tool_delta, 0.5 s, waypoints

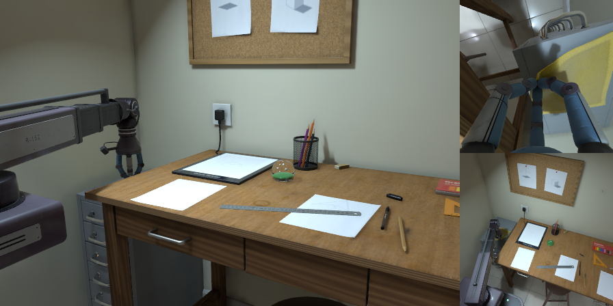R -355 412 1397, 0 100 0, -23 0 97, 4, tips 0 -8 145, 9 6 145, -9 7 145. Camera 1112, 0 23 97, 100 2 0

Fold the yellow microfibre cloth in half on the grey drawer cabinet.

R502512491500500499523t500525483i472482475m529482475
